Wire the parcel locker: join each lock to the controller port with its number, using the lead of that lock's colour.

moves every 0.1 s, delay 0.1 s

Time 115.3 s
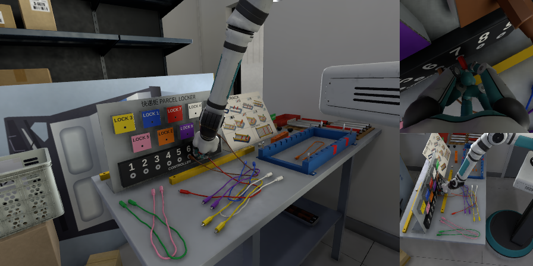C515 R495583456483575564566557451024t500516622i509502647m486480577r512485599l490502647e543447382

R506501494i494488497l511489496
R505501494t500512481i492489495l514491493
Ri489495493l515495491
Rt500512479i485502491l515501490
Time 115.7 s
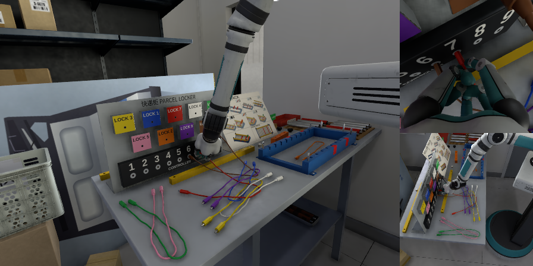C515 R496584454483574565565558451024t500516624i510491647m486480577r512485599l492492647e543447381

Ri486507492l515507489
Rt500507490i500503500r501498498l498501500
Rt500511483i508496501r501498494l492496501
Ri507492500l493492500
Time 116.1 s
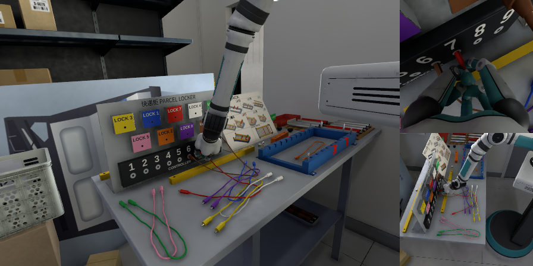C515 R496584454483574565565558451024t500516623i509494647m486480577r512485599l492494647e543447381

Rt500512481i506491500l494491500
Ri502500500l498499500
Rt500512479i500506500l499505500
Rt500512478i499507500l500508500
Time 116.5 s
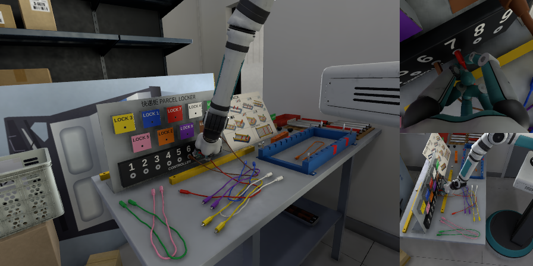C515 R497584454483574565565558451024t500516624i516488647m486480577r512485599l485487647e543447381

Ri499505500
Rt500512482i500503500l500503500
hold
Rl500501500
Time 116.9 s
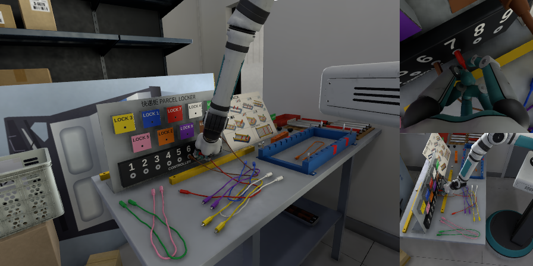C515 R497584454483574565565558451024t500516624i516495647m486480577r512485599l485495647e543447381

hold
Rt500512480
hold
R504491495
R509482488t500511483
R511469483498495498500
R511460481494489495500
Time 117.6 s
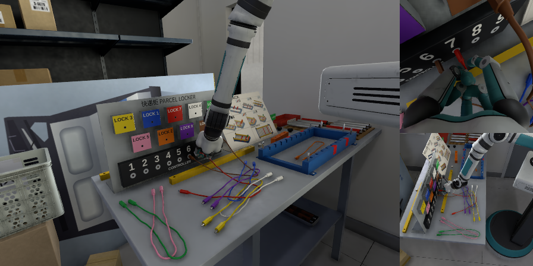C515 R498580452483574565565558451024t500516623i516495647m486480577r512485599l485495647e544442380

R510455482491483494500t500512482
R507456484489478494500t500512480
R505464482489476495500t500512479
R505476478489475496500
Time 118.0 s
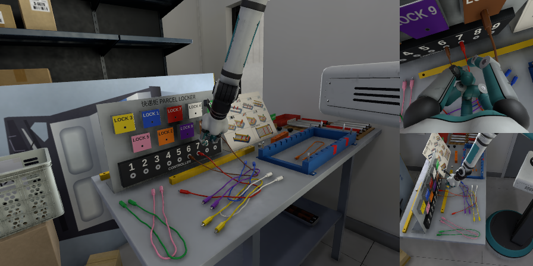C515 R502562444476582551580547463024t500516624i516495647m486480577r512485599l485495647e554423375

R505491476489475496500t500511483
R505503477489475498500
R505511477489475500500
R504514477488474501500t500512482
